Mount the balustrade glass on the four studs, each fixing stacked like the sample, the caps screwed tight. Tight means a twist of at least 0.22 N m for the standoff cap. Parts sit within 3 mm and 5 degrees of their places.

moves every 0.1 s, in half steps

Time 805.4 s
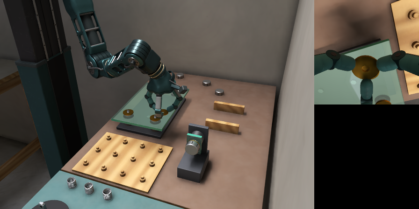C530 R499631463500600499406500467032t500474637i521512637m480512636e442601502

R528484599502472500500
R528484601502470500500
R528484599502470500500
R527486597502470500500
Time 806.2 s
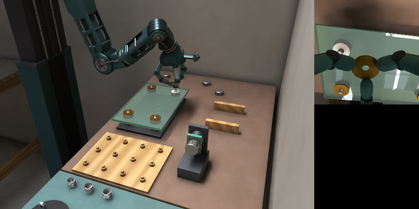C530 R510625505500600500429500430032t500474637i521512637m480512636e447602515

R516496554500484500500i493495495
R511500541502488498500
R507504528502490498500
R504504513
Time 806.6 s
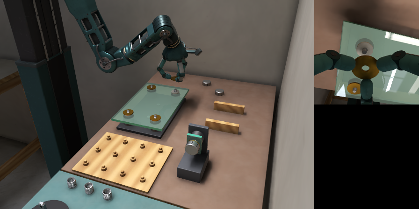C530 R513625514500600500436500423032t500474637i521512636m480512636e448602518

hold
R500500500
hold
R498506500
R496540497504500503500
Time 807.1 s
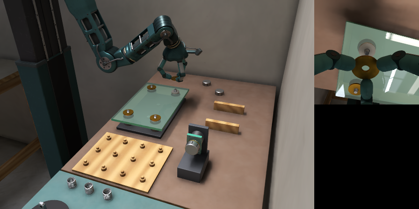C530 R513626515501600500437500422032t500474637i521512636m480512636e448602518

R496570497506500503500
R498556498504500501500
R500526498
R500512500
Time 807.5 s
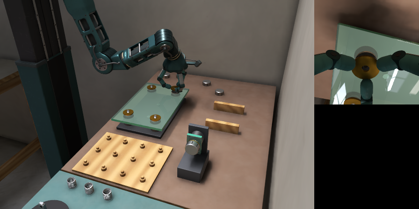C530 R513637514499600503437502423032t500474637i521512636m480512636e444604518

R500508500
R500510500
R500510500
R500510500
